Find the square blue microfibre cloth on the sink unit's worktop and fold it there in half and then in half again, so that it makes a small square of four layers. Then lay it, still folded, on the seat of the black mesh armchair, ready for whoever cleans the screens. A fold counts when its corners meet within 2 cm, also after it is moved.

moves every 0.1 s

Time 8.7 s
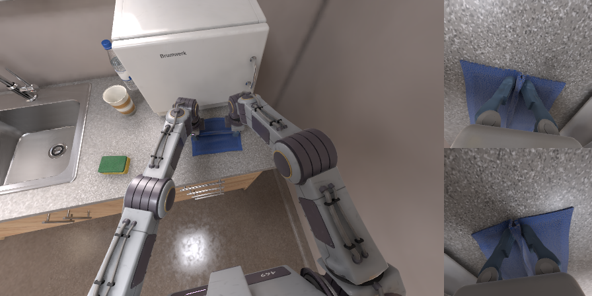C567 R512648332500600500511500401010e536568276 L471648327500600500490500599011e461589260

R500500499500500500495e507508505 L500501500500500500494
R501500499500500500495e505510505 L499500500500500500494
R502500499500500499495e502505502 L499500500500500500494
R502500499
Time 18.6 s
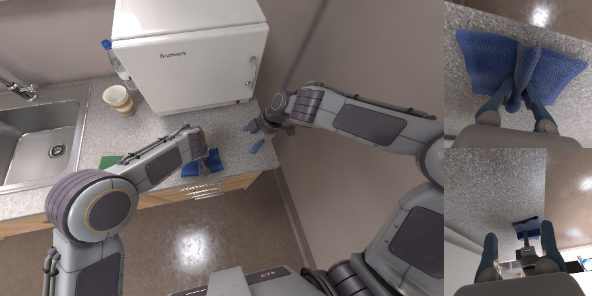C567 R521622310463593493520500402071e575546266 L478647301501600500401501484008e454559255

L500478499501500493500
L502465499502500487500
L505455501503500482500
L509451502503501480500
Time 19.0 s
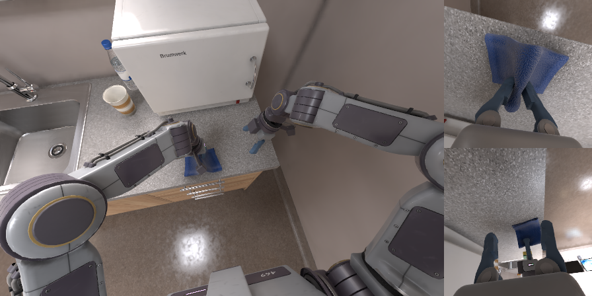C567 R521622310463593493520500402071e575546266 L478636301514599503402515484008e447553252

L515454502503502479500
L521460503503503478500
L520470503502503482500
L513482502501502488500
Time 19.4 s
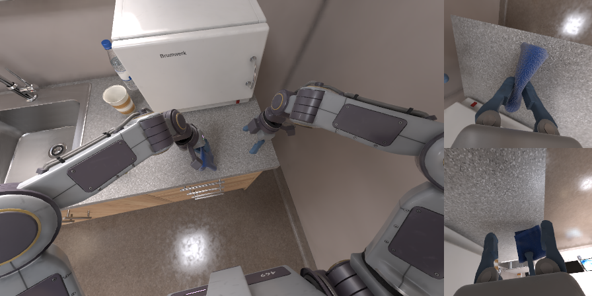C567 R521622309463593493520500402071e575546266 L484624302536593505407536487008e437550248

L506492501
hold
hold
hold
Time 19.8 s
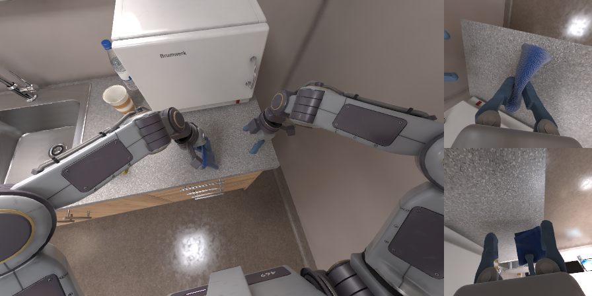C567 R521622309463593493520500402071e575545266 L485623302538592505409539488008e436550248

hold
hold
hold
hold
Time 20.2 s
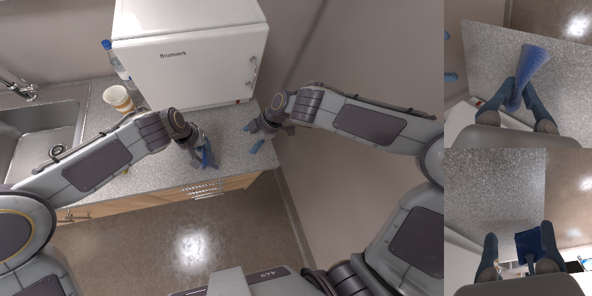C567 R521622309463593493520500402071e575545266 L485623302538592505409539488008e436550248

L506503501501501493500
L511505502502502486500
L508509502503502479500
L499511500503501476500
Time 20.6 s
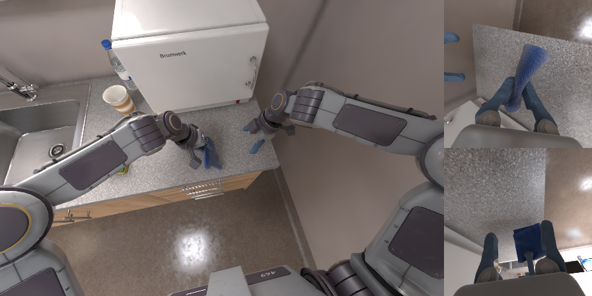C567 R521622309463593493520500402071e575546266 L488625303551586506415552490008e431554249

L484515497503500475500
L470516494503500476500e445537488
L457518491502500480500
L449520490502500485500
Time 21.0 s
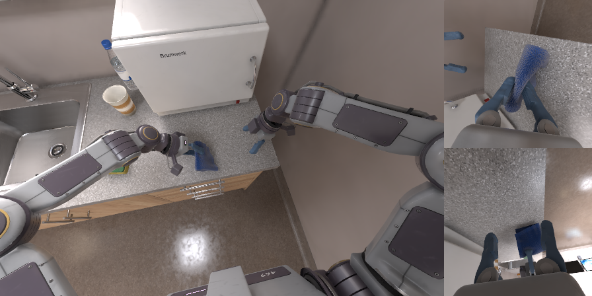C567 R521622309463593493520500402071e575545266 L478630301571570508430571492008e415564246

L445522489501500491500
L444524488
L446525489499500500500
L450526490499500503500
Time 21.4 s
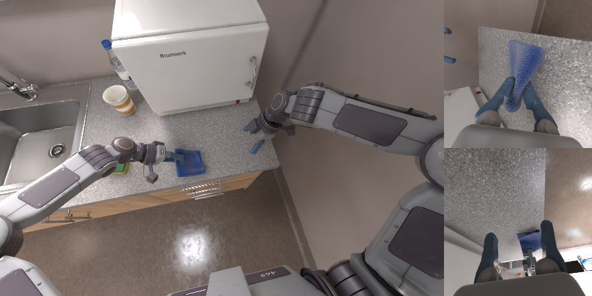C567 R521622309463593493520500402071e575545266 L460637297574566509434575492008e405570239

L458524492499500504500
L466520493499500504509
L478513496
L488505498500500502522
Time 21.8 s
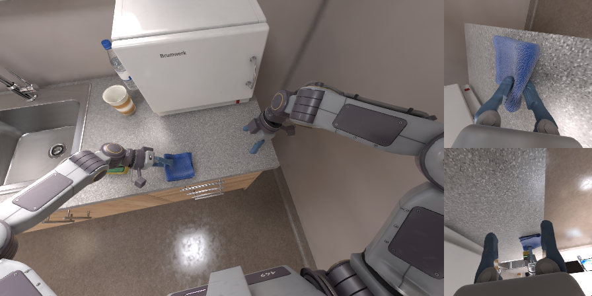C567 R521622309463593493520500402071e575545266 L449643295572569508431572492016e402571237

L494499500
L496496500500500500516
L494493499
L491490499
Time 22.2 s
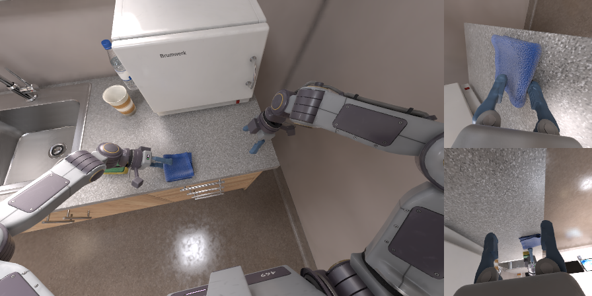C567 R521622309463593493520500402071e575545266 L448642295572569508431572492036e402571236

L485485498
L481482498500499500536
L483481500500492500500
L489482502500485500500
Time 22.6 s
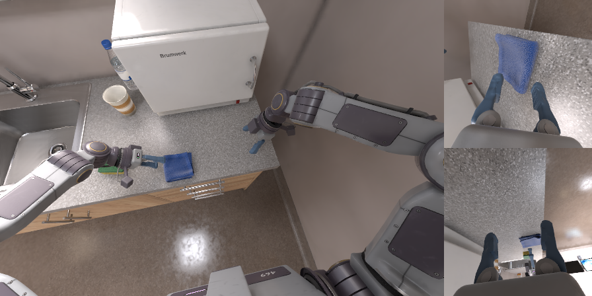C567 R521622310463593493520500402071e575545266 L442636295571569511432572489052e400568233

L494483504500479501500
L497484504500477500500
L497484505500476500500
L497484506500475500500
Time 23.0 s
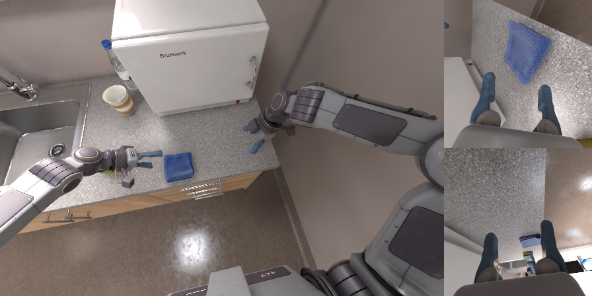C567 R521622309463593493520500402071e575545266 L441632296567569527436572474072e396566225

L498484507500475500500
L498485509500475500500
L499487511500475500500
L500489513500475500500
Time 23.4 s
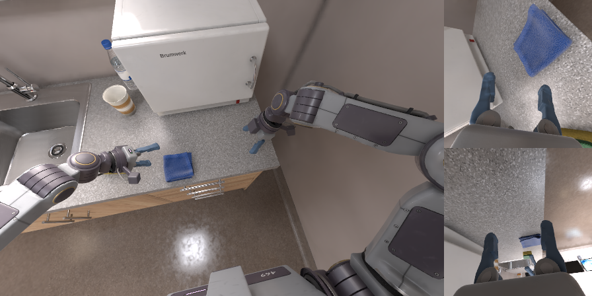C567 R521622309463593493520500402071e575545266 L440627299555570546447572455072e394565220

L500491515500475500500
L501493516501476500500
L501496517501476500500e505497508
L502498517500476500500e507496512
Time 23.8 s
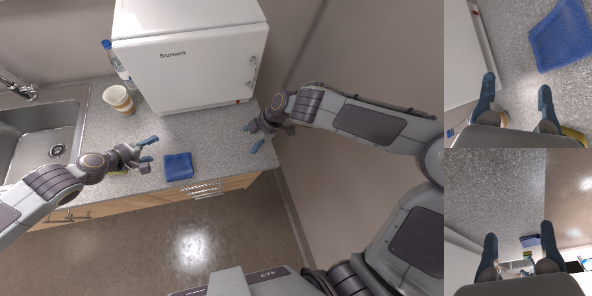C567 R521622309463593493520500402071e575545266 L440624304540569560461572442072e395563220

L502500517500475500500
L503500517500475501500
L503502517501475501500
L503501517501475500500
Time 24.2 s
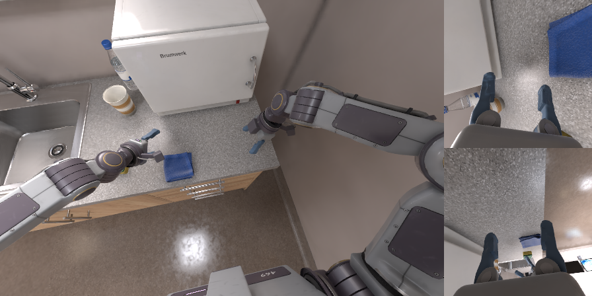C567 R521622309463593493520500402071e575546266 L441625310522570568479572434072e399561226

L502502516501475500500
L502502516500475500500
L502502516500475500500
L503501516500476500500
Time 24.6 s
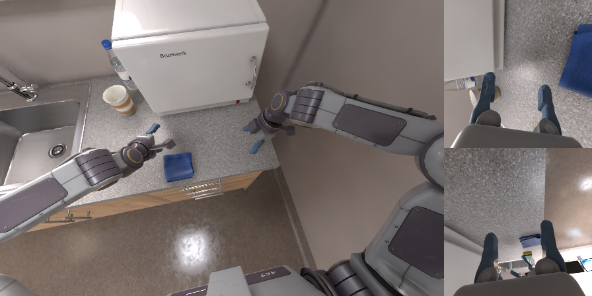C567 R521622309463593493520500402071e575546266 L442626315502570572499572430072e407558235

L503501514500477501500
L503501512500479501500
L502501508501485501500
hold
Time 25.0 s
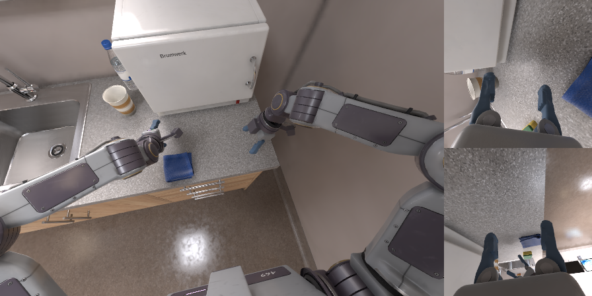C567 R521622309463593493520500402071e575546266 L443626319487570571512572431072e417556243

hold
hold
hold
B499500500
B492499500
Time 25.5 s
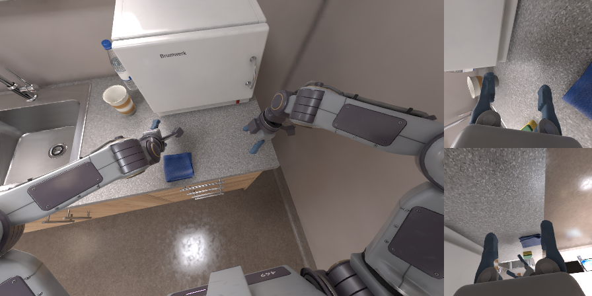C567 R521622310463593493520500402071e575546266 L443626319485569571514572432072e418556244

B480497500
B465493500
L501501497 B452491500
B443489500
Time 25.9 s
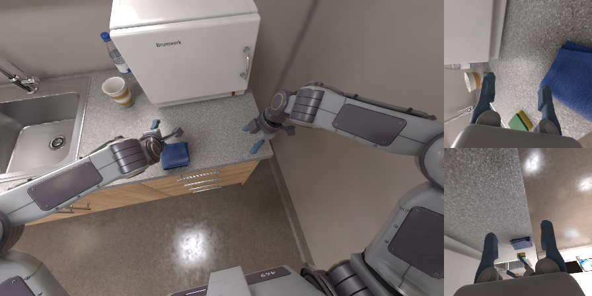C567 R521622310463593493520500402071e574546269 L443626319485569571514572432072e417556246

B439488500
B439488500
B444489500
B453491500
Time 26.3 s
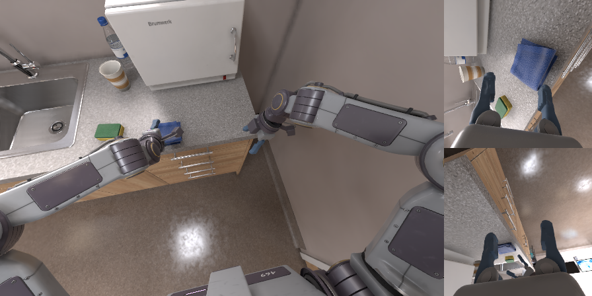C567 R521622309463593493520500402071e574545269 L443626319485569571514572432072e417556246

B466493500
B480496500
hold
hold
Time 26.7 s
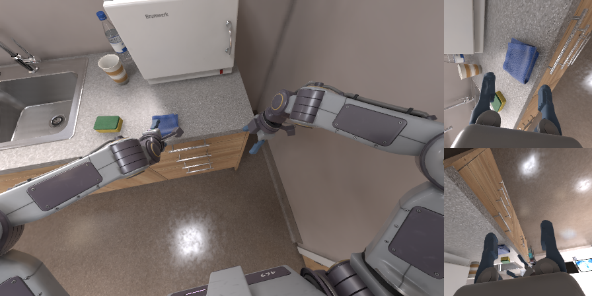C567 R521622309463593493520500402071e575545266 L443626319485569571514572432072e418556244

hold
hold
hold
hold
hold
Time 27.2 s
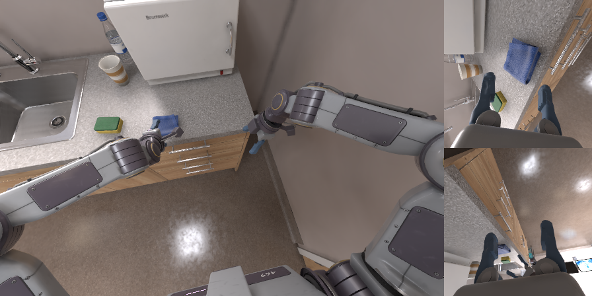C567 R521622309463593493520500402071e575546266 L443626319485569571514572432072e418556244

L500508503
L500517506
L499528511
L499536513
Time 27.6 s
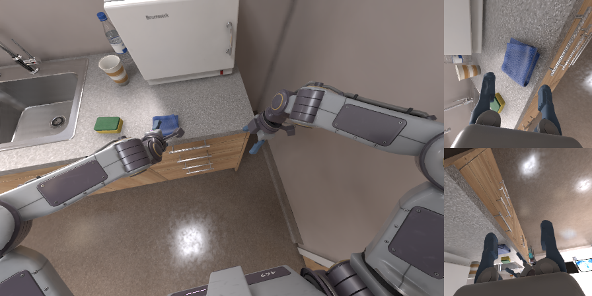C567 R521622309463593493520500402071e575546266 L442630321485569571514572432072e419559246

L499541513
L499542512
L500540509
L500536506
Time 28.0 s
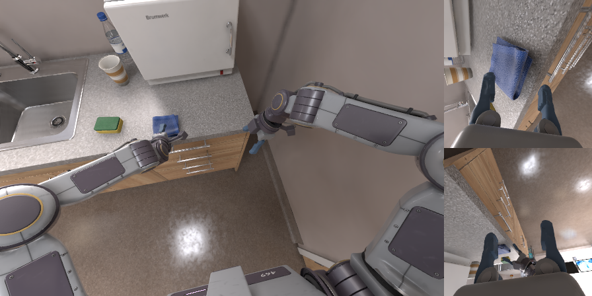C567 R521622309463593493520500402071e575545266 L442644325485569571514572432072e421567251

L500531503
L500527500501500500500
L500519497508500501500
L502512494515501502494
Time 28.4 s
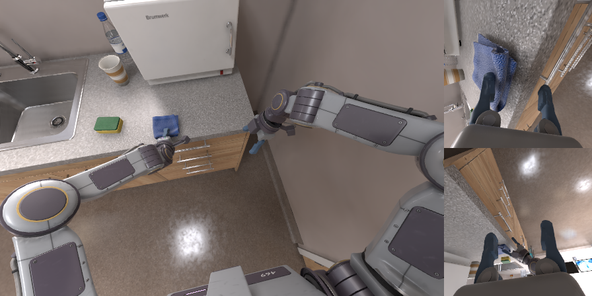C567 R521622309463593493520500402071e575546266 L442653326485568572514574434072e422574253

L502506490521501504500
L503503486523501505490
L503501484524500505500
L503501483524500504496
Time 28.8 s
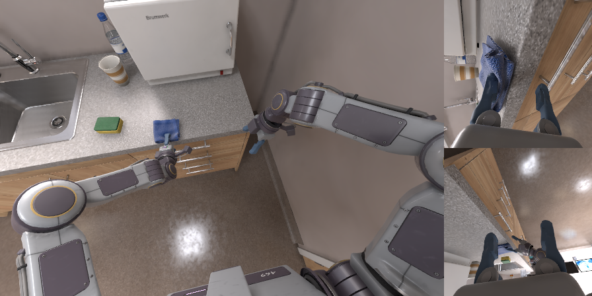C567 R521622310463593493520500402071e575546266 L443654322483548586509588453062e422577253

L503500485524500504500
L502499489523500504487
L501496494519500504500
L500492499513500503479
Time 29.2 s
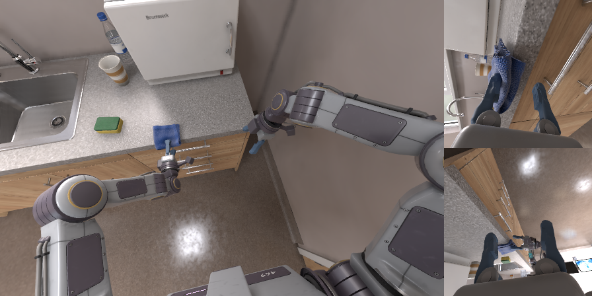C567 R521622309463593493520500402071e575546266 L444653319481524595505597477048e429580257

L500490501
L500489502503500501482
L500490502
L499490502501500500480
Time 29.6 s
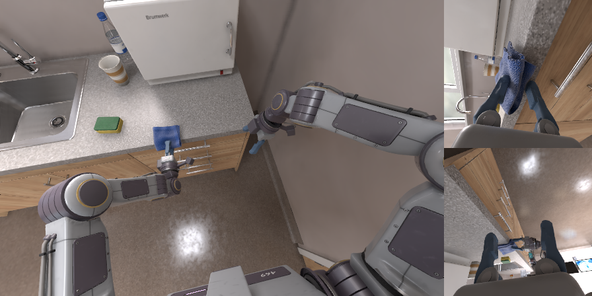C567 R521622309463593493520500402071e575546266 L444650319481517597503598483022e430579257

L499491502
L499490502
L500493501500500500497
L500495501
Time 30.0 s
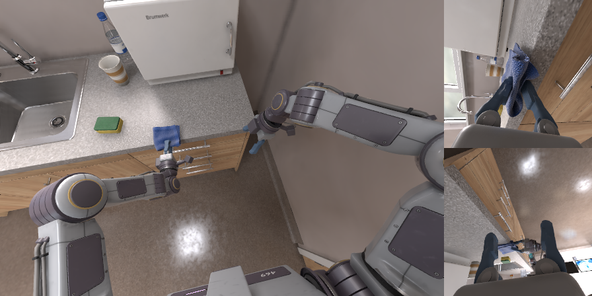C567 R521622309463593493520500402071e575546266 L443647320481517597503599483010e429577257

hold
hold
L500501500
L500501500500500500495
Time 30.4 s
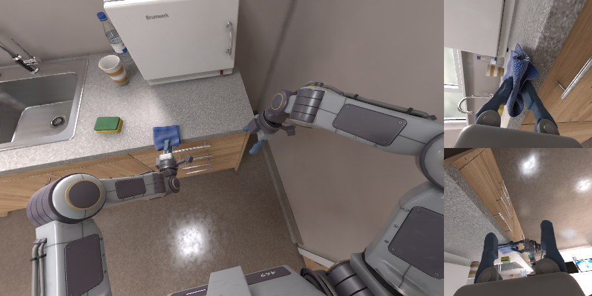C567 R521622309463593493520500402071e575546266 L443647320481517597503599483009e429576257

L500500500500500500495
hold
hold
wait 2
L501499501
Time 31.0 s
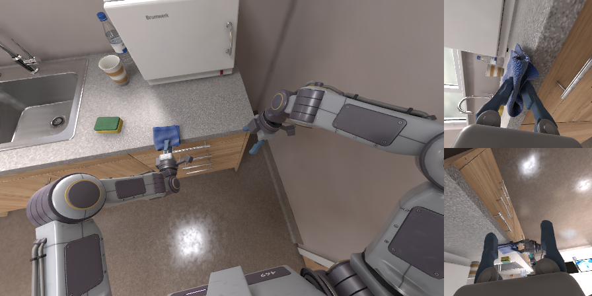C567 R521622309463593493520500402071e575546266 L443647320481517597503599483008e429576257

hold
hold
L500500500
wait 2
R500496499500501499500 L499490500
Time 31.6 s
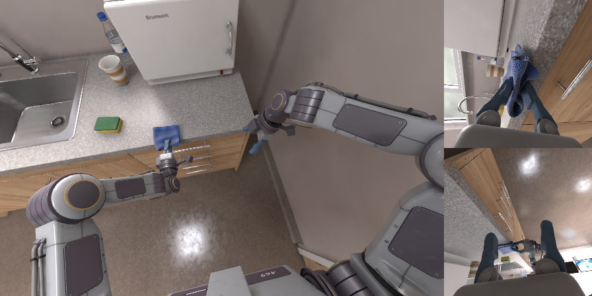C567 R521622309463593493520500402071e575546266 L444646320481517597503599483008e429576257

R499492497500501497500 L497478500
R499487495501502495500 L494459501500499500500
R498484494501503493500 L490446501500498500500
R498481493501504493500 L480440498500496500500
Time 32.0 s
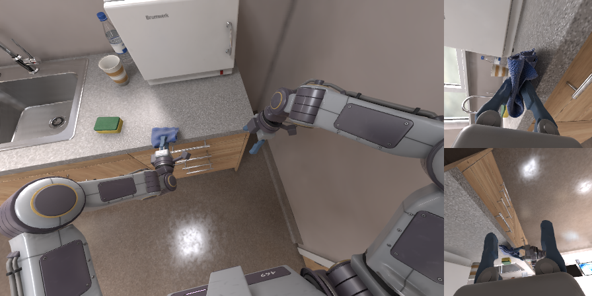C567 R521619308467594494518500402071e574543264 L442636320480518596504598483008e423570252

R498480493501504492500 L468442495500493500500e453478461
R498480492500503492500 L456449491500491499500
R498481492500503492500 L447456487500490500500
R498480493500503492500 L441464485500489500500
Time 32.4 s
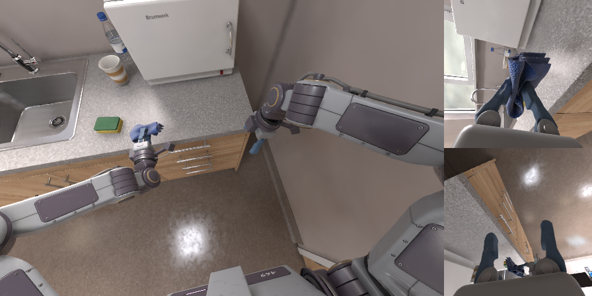C567 R521612306476597496514500401071e570538260 L430619317472518594505598483008e408563239

R498481493501504492500 L437470483499489500500
R499480493501504492500 L435474482499489499500
R498480493501503493500 L435475482499489499500
R498480493501503493500 L435476482500489499500
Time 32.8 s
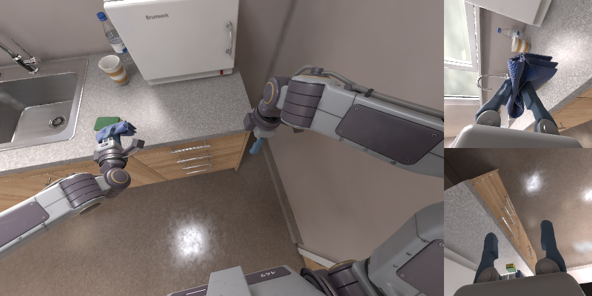C567 R520606304484599498510500400071e566534256 L409609312461519590508598482008e399558224

R498480493500503492500 L435476482500489500500
R499480492500504492500 L435475482500489500500
R498481492500504492500 L435475482500489500500
R498482493501503493500 L439477483499489499500
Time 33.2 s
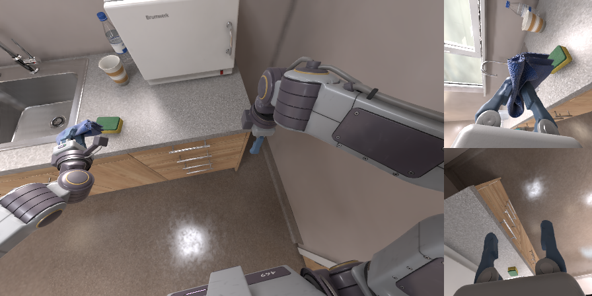C567 R520599301492600499506500400071e561531251 L388601306451520585510598483008e393559209

R498484494501503493500 L444479484499490499500
R499486495 L454483487499492500500
R500489496500502496500 L465487490500494500500
L479492494500496500500
